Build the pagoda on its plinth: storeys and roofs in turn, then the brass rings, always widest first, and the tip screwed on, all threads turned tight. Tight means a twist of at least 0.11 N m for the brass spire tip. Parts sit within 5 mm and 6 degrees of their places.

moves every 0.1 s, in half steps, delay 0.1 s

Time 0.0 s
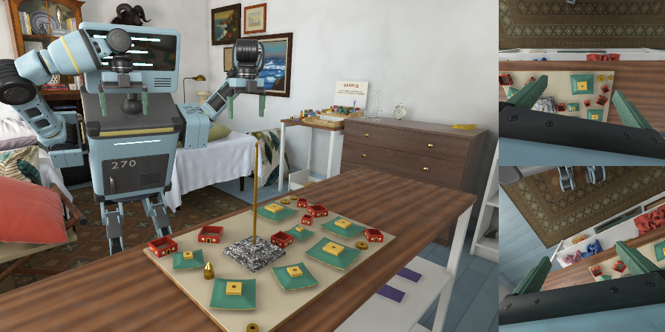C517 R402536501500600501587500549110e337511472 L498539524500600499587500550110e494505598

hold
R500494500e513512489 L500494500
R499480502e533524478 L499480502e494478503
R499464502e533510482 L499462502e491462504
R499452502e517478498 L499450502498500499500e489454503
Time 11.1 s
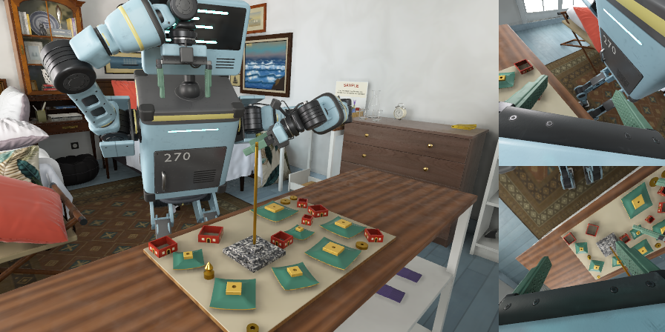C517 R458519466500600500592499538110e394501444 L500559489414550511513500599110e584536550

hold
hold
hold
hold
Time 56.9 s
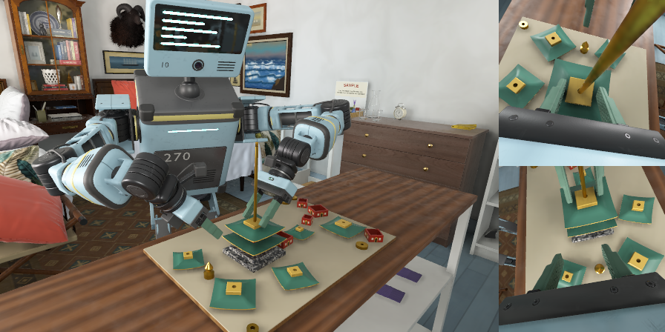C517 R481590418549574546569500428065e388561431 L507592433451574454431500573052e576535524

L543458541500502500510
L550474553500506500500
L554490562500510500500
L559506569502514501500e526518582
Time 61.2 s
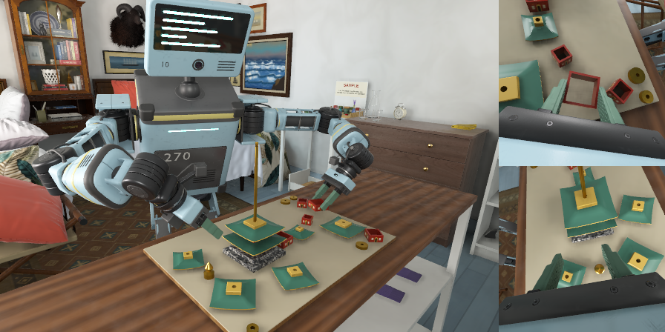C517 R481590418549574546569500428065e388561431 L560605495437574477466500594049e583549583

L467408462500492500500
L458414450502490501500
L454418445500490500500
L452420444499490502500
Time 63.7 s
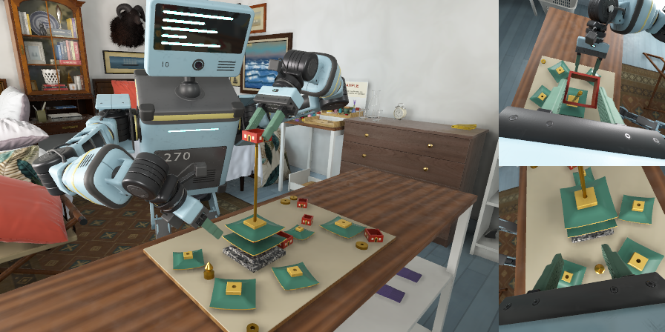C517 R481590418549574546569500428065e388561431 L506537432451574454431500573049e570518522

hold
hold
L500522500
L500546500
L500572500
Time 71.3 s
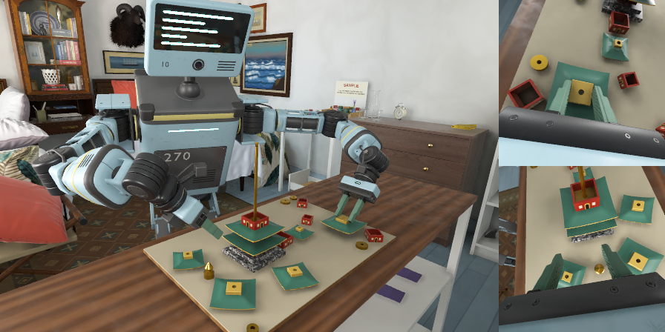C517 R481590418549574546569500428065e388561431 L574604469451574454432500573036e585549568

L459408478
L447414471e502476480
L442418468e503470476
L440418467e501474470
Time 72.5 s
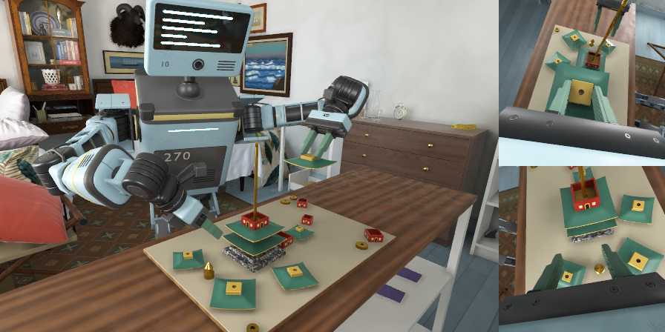C517 R481590418549574546569500428065e388561431 L538550449451574454432500573036e582530545

L432428465
L430434461498498499500
L425444458
L419454457
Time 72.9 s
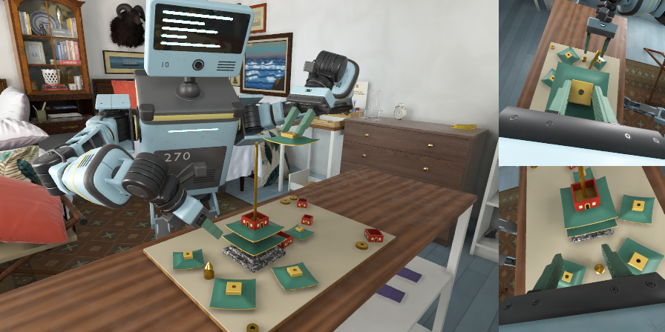C517 R481590418549574546569500428065e388561431 L521533440452574454431500572036e575520532

L419474457
L426494461e462472450
L452516474
L479530488
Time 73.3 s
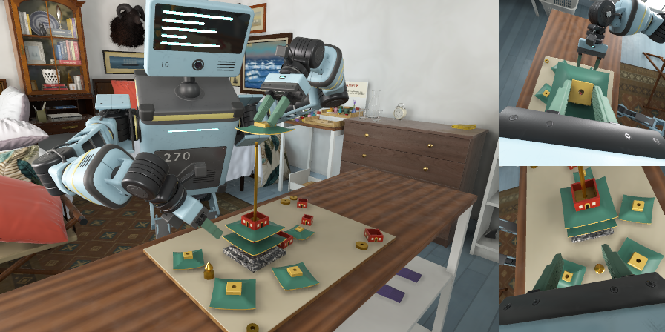C517 R481590418549574546569500428065e388561431 L507531433452575454431500573036e568514522

L495526497
hold
hold
hold
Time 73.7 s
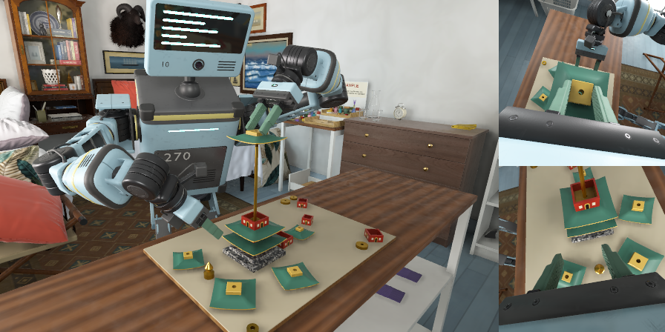C517 R481590418549574546569500428065e388561431 L505535432452574454431500572036e569516522

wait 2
L502506501
L502514501
L503518499
L501516498
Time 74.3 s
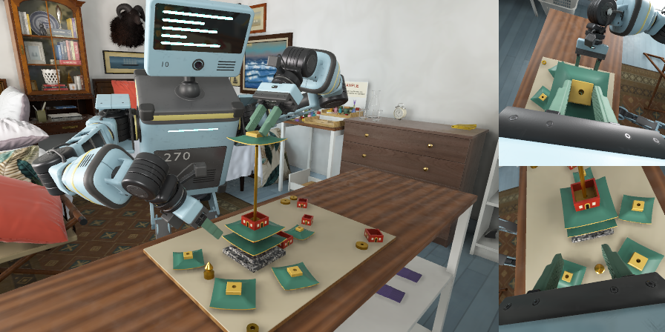C517 R481590418549574546569500428065e388561431 L506537432452574454431500572036e569517522

L500516500
L500514500
L500512500
hold
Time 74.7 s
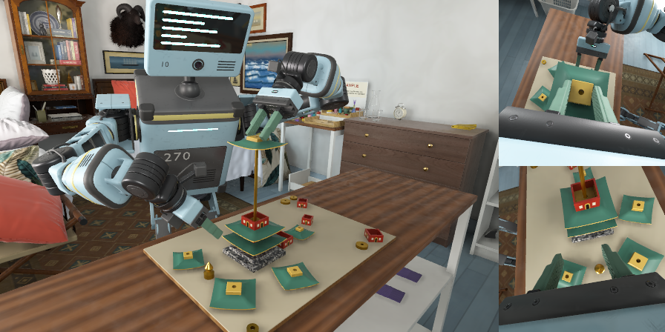C517 R481590418549574546569500428065e388561431 L506538432451573453431501572036e570518522

hold
L501508498
L501504498
hold
L502504501
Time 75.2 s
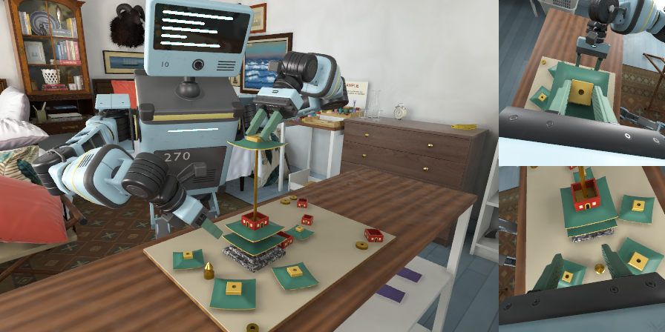C517 R481590418549574546569500428065e388561431 L506538432451574453431500572036e570518522

hold
L501504503
L498504503
hold
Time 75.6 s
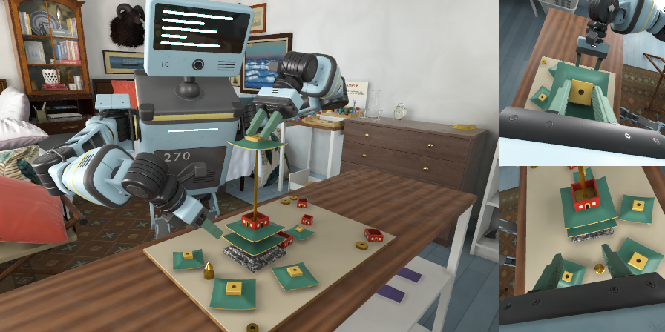C517 R481590418549574546569500428065e388561431 L506538432451574453431501572036e570518522

L497504501
L496504500
L497504498
L499504497
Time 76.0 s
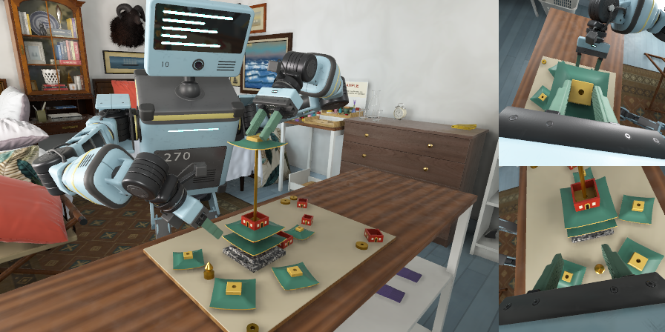C517 R481590418549574546569500428065e388561431 L505538432452574453431501572036e570518522

hold
L501498503
L501502503500500500500
L502506501
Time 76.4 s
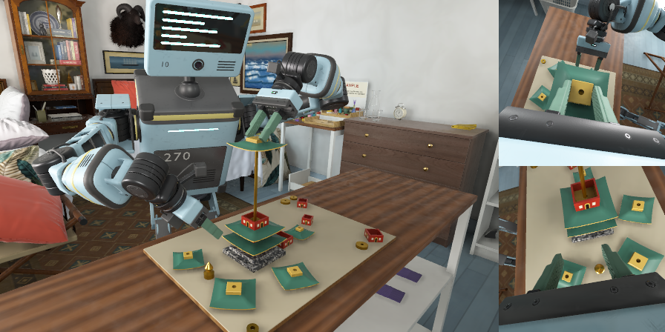C517 R481590418549574546569500428065e388561431 L505539432452574454431500572036e570518522

L500508500
hold
L500500500
hold
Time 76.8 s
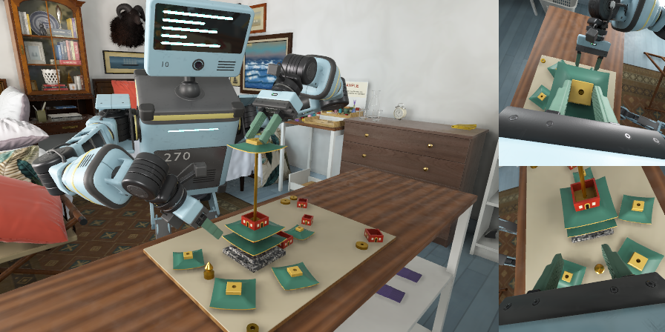C517 R481590418549574546569500428065e388561431 L506540432452574454431500572036e570518522

L500502500
L500522500
L500546500
L501568498
L500582500e511528502
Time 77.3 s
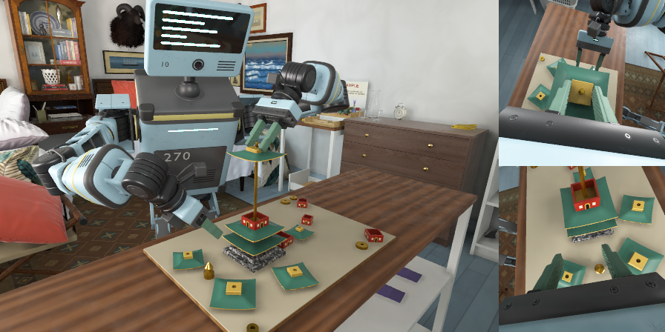C517 R481590418549574546569500428065e388561431 L505549432452574454431500572036e571522522

L500588500e511530502
L500588500e510536499
L500590500e508534498
L500588500
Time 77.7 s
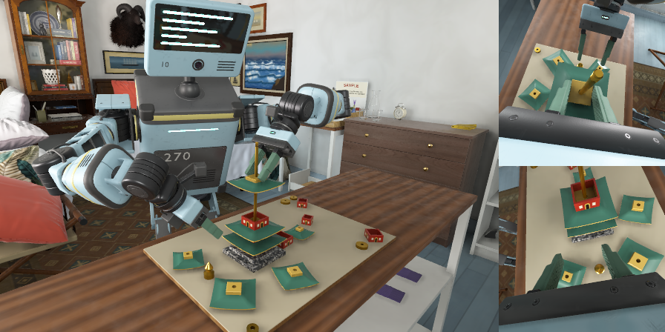C517 R481590418549574546569500428065e388561431 L505568431452574454431500572036e574529522

L500580500
L500572500
L500554500
L500534500
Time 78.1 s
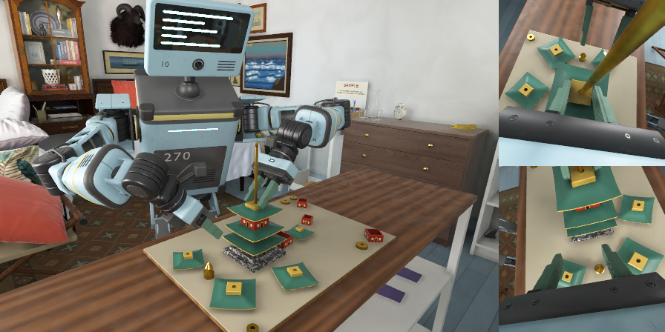C517 R481590418549574546569500428065e388561431 L505585431452574454431500572036e574536521

L500516500
L500504500
hold
hold
L500504500502502501511
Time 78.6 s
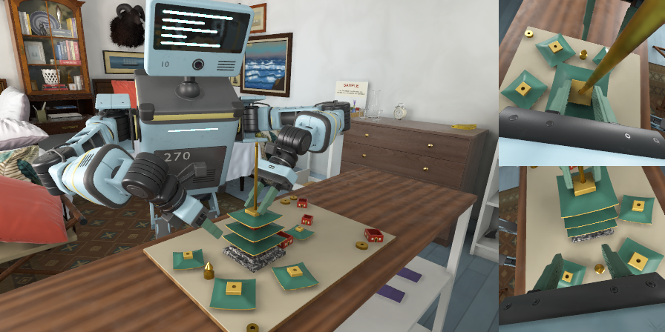C517 R481590418549574546569500428065e388561431 L505585431452574454431500572036e575537521

hold
hold
hold
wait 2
L514488511
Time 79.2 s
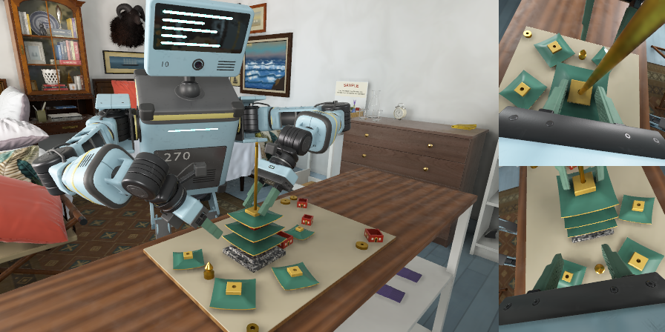C517 R481590418549574546569500428065e388561431 L505585432451574454432500573047e575538521

L530474524
L540460535500498500500
L544460540500498500510e521484554
L550482541500494500500
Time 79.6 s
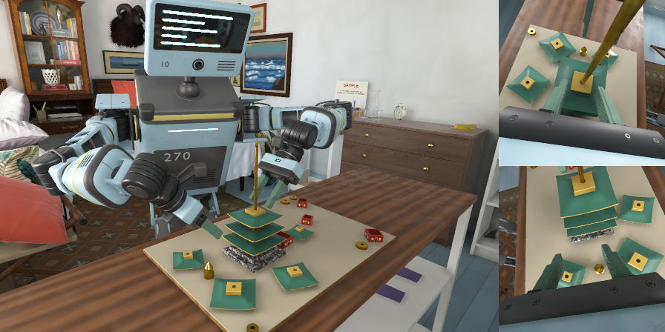C517 R481590418549574546569500428065e388561431 L512579437451574454431500572049e579535530

L555516537500490500500
L547556530500492500500
L534582520500494500500
L523594511501494498500
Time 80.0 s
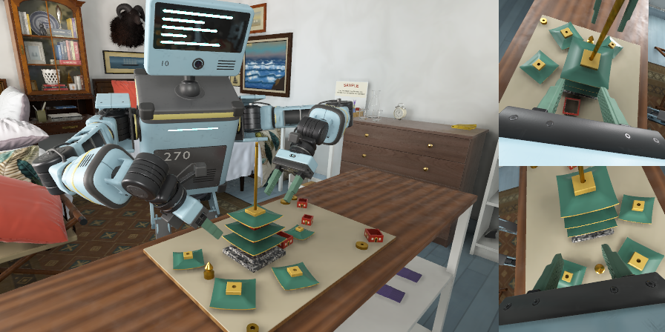C517 R481590418549574546569500428065e388561431 L522586445454574451427500568057e583540541

L517590507500494500500e503528506
L510574506
L505556503
L502530501
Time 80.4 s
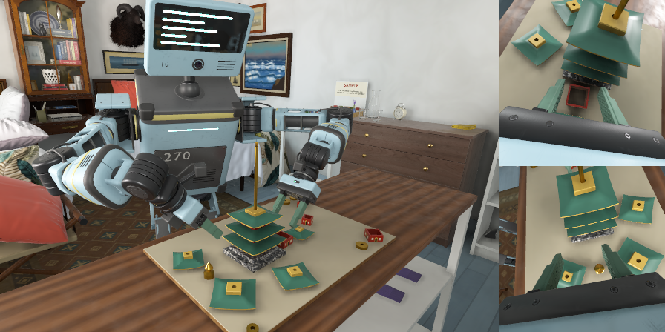C517 R481590418549574546569500428065e388561431 L526603446456574450425500566057e583546541

hold
hold
hold
hold
L500518500
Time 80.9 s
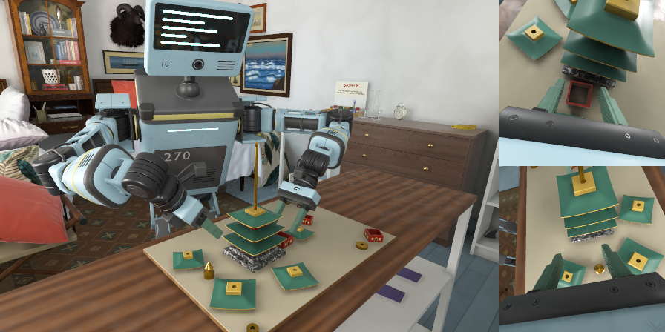C517 R481590418549574546569500428065e388561431 L526606446456574450425500566057e583547541

L500536500
L500544500
L500538500
L500522500
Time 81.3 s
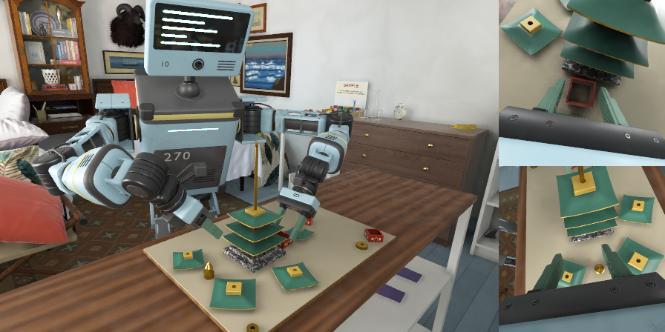C517 R481590418549574546569500428065e388561431 L526613446456574450425500566057e583550540

hold
hold
L500500500500500500493
hold
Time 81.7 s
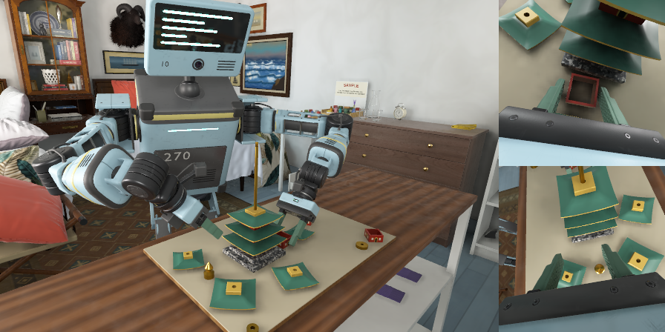C517 R481590418549574546569500428065e388561431 L526615446456574450425500566055e583551540

hold
L500500500500500500493
hold
L500500500500500500493
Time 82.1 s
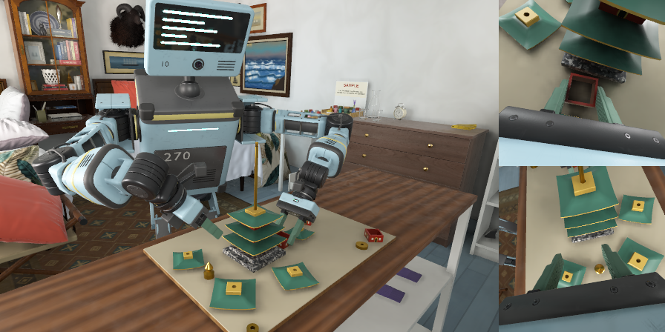C517 R481590418549574546569500428065e388561431 L526615446456574450425500566045e583551540

hold
L500500500500500500493
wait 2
L500474500
L500448500e504472509
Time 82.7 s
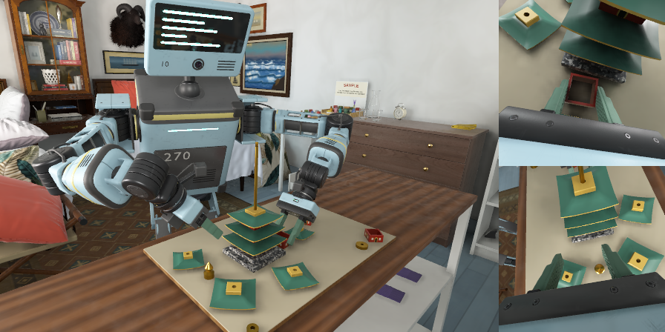C517 R481590418549574546569500428065e388561431 L526613446456574450425500566044e583550540

L498422499
L497406498
L495398497
L493400496501502498500
